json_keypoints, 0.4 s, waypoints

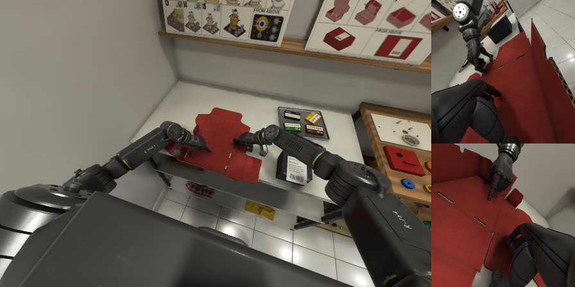R 558 27 782, 2 10 -99, 21 97 10, 30, tips 13 9 91, 13 67 91, 5 37 63, -8 34 56, -18 33 50. L 463 213 790, 1 0 -100, -48 88 0, 62, tips 13 12 103, 13 -88 104, 6 -36 62, -8 -34 55, -18 -33 50. Base. Head 18 55. Camera 119 22 1419, 55 18 -82, 31 -95 0
{"right": {"points": [555.8, 14.4, 901.0, 553.3, 2.4, 779.1, 563.6, 50.9, 784.3], "thumb": [12.7, 9.5, 91.0], "index": [13.0, 67.2, 91.1], "middle": [5.2, 36.7, 62.7], "ring": [-8.4, 33.5, 55.7], "little": [-18.2, 32.7, 50.4]}, "left": {"points": [462.1, 212.9, 910.3, 443.8, 248.8, 790.1, 482.6, 177.0, 790.5], "thumb": [12.7, 11.9, 102.5], "index": [12.9, -88.5, 103.9], "middle": [5.7, -36.1, 62.4], "ring": [-8.4, -33.7, 55.4], "little": [-18.2, -32.9, 50.1]}, "base": [0.0, 0.0, 0.000], "head": [0.314, 0.960]}

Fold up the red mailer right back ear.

{"right": {"points": [556.3, 24.3, 929.0, 553.9, 13.4, 807.1, 563.8, 60.2, 812.3], "thumb": [13.2, 11.9, 90.0], "index": [12.5, 67.3, 91.0], "middle": [5.2, 36.9, 63.5], "ring": [-8.5, 33.7, 55.8], "little": [-17.2, 32.8, 50.3]}, "left": {"points": [461.1, 214.1, 903.4, 446.3, 242.1, 782.9, 478.2, 182.8, 784.0], "thumb": [12.7, 5.4, 104.0], "index": [14.0, -90.0, 102.8], "middle": [5.4, -36.9, 62.5], "ring": [-8.3, -33.6, 55.2], "little": [-18.1, -33.0, 50.2]}, "base": [0.0, 0.1, 0.000]}
